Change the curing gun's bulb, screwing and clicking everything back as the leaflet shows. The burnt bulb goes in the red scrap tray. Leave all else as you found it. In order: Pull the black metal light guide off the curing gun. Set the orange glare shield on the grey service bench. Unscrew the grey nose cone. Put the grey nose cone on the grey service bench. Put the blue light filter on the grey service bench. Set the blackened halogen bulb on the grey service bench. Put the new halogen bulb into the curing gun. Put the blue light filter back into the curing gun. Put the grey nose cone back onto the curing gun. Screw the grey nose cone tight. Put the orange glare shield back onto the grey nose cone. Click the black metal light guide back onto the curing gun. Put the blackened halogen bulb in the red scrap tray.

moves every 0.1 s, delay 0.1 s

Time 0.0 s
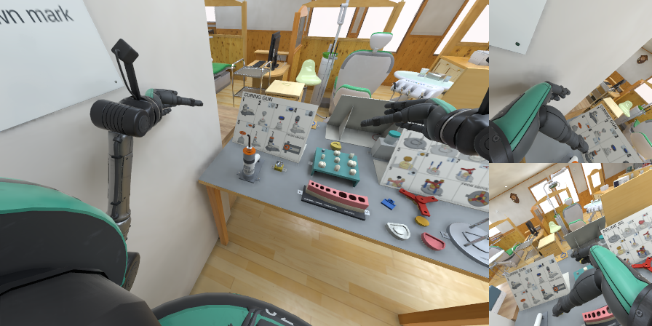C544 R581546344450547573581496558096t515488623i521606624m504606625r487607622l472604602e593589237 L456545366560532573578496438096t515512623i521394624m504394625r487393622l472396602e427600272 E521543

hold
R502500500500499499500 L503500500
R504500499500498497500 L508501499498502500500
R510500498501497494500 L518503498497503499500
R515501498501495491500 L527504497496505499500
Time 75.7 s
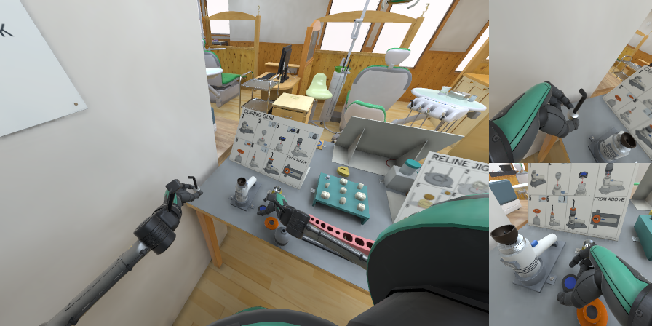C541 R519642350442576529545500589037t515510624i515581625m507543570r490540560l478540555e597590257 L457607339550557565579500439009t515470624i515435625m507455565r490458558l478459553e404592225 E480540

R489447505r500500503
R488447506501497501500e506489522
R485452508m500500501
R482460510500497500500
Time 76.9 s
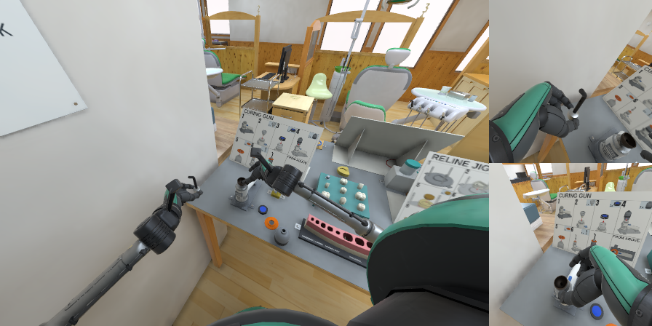C541 R503607358438574525538500593035t515512625i515581625m507544574r490540565l478539559e593589275 L457607339550557565579500439009t515470624i515435625m507455565r490458558l478459553e404592225 E480540

R498503501
R496507502 Lt502493498
R493513504
R491517505
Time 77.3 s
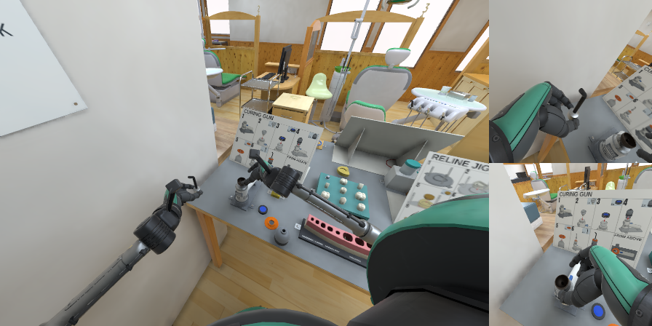C541 R501610359438574525538500593035t515512625i515581625m507544574r490540565l478539559e591590275 L457607339550557565579500439009t516469624i515435625m507455565r490458558l478459553e404592225 E480540

R490517504e490506502
R491514503e491504502
R494510502
R497506502
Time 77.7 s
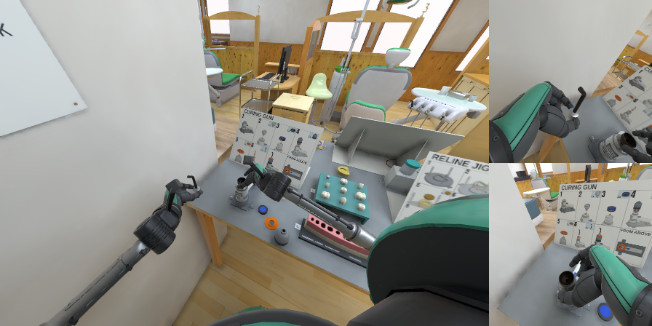C541 R498616360438574525538500593035t515512625i515581625m507544574r490540565l478539559e588592275 L457607339550557565579500439009t516469624i515435625m507455565r490458558l478459553e404592225 E480540

hold
R500500500
Lt499494499
Rt500505500i500495500
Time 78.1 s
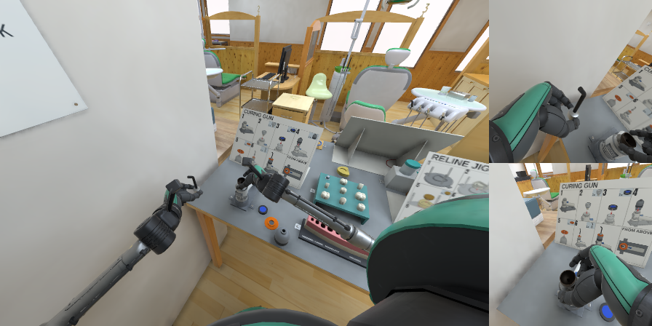C541 R497617361438574525538500593035t515512624i515581625m507544574r490540565l478539559e587593275 L457607339550557565579500439009t516469624i515435625m507455565r490458558l478459553e404592225 E480540

hold
Ri500495500
R500500500t500504500i500495500
Rt500504500i500495500
